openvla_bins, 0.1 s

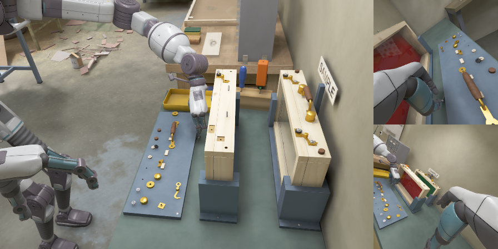R -251 135 564, 33 67 67, 88 -48 4, 119, tips 21 -14 152, 30 130 154, 6 130 155. L 49 12 1185, 11 77 62, -13 -61 78, 5, tips 22 -39 153, 24 -75 154, 8 -54 91. Base. Camera 783, -6 -78 -62

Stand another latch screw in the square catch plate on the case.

128 128 128 128 128 128 255 128 128 128 128 128 128 128 128 128 128 131 129 128 128 128 6 128 125 127 128 131 127 127 128 125 128 128 128
